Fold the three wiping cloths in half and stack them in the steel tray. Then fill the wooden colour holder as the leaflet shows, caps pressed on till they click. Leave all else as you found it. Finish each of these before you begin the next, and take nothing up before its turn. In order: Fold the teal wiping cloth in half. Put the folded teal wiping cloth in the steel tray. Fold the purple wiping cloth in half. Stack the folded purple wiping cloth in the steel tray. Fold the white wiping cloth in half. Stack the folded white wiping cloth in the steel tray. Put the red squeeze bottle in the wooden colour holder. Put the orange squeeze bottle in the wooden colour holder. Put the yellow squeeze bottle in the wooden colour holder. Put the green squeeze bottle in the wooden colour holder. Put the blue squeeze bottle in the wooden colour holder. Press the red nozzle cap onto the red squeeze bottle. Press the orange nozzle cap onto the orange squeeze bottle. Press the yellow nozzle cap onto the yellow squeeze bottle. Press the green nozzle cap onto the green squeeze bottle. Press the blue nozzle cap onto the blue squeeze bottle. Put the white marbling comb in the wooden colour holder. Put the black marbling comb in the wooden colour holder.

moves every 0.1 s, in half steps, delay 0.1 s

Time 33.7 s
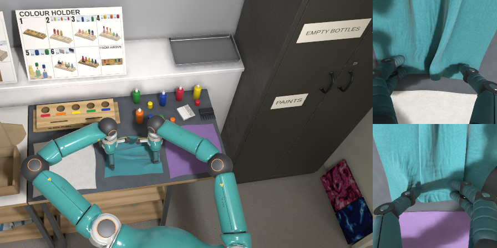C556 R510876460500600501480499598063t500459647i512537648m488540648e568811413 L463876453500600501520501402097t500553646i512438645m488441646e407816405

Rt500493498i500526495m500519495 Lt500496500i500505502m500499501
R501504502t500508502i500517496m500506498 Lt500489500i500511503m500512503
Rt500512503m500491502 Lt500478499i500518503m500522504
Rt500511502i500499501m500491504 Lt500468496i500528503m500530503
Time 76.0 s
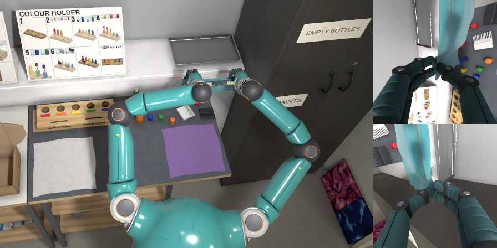C556 R588803513491562578493422562000t500492647i512505648m488506647e647797425 L540803508491561578507579439000t500509646i512492648m488494647e477790448

B502499501
B504498502
B505498502
B506498502
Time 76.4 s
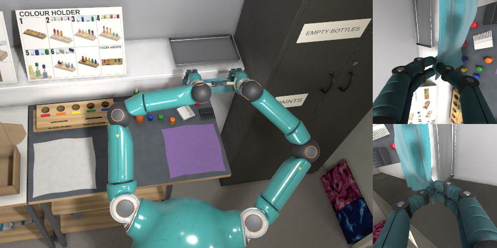C556 R588803514491562578493421561000t500492647i512505648m488506647e647797426 L540803508491561578507579439000t500509646i512492648m488494647e477790448

B506497502
B506496503
B507496503
B508497503
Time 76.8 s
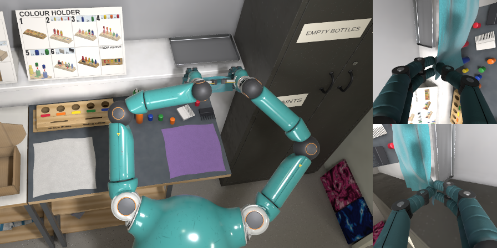C556 R588803516490562578492421561000t500492647i512505648m488506647e647797429 L540803510490561578508579439000t500509646i512492648m488494647e477790450

B508497503
B508496504
B509495504
B509495504
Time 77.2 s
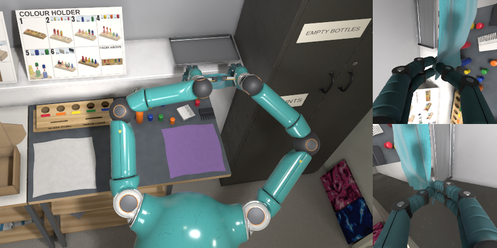C556 R588803520489562578491421561000t500492647i512505648m488506647e649797434 L540803514489561578508579439000t500509646i512492648m488494647e478790453

B509496504
B510496504
B510496504
B509495504
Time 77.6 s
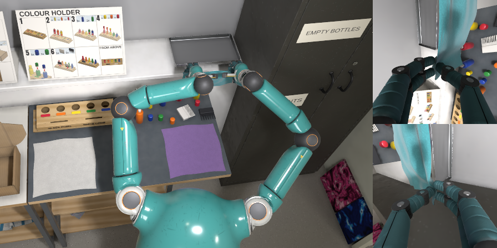C556 R588803525488562578491421561000t500492647i512505648m488506647e650797439 L540803517488561578509579439000t500509646i512492648m488494647e479790456

B509495504
B510496504
B510496504
B509496504
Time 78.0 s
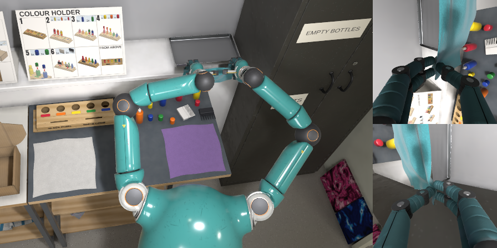C556 R589803529487562578490421561000t500492647i512505648m488506647e651797444 L541803521487561578510579440000t500509646i512492648m488494647e480790459

B508496504
B508496503
B508496503
B507496503
